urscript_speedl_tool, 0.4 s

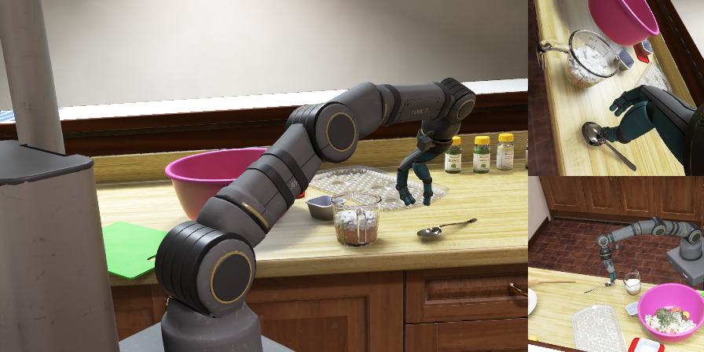R 287 332 1027, 12 99 -12, -53 17 83, 31, tips 13 18 104, 20 61 105, 5 61 105. Camera 414, -2 25 97, 100 6 0

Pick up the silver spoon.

speedl(in_tool([-0.017, -0.007, 0.038, -0.05, -0.04, -0.06]), a=5)
rq_move(158)
set_thumb([0.000, 0.000, 0.000])
set_index([0.000, 0.000, 0.000])
set_middle([0.000, 0.000, 0.000])
